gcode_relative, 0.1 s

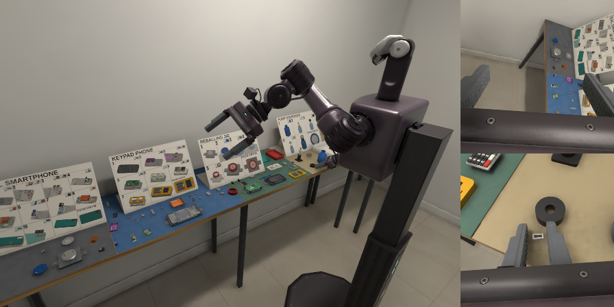R 489 -424 820, 73 29 -62, 36 -93 0, 21. L 248 617 1373, 33 75 -58, 93 -15 34, 110. Base. Camera -277 1013 1667, 68 -58 -45, -64 -77 2

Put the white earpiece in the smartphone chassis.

T1 G91 G1 X0.5 Y0.0 Z-0.8 A-0.3 B-0.2 C0.0 S18.0
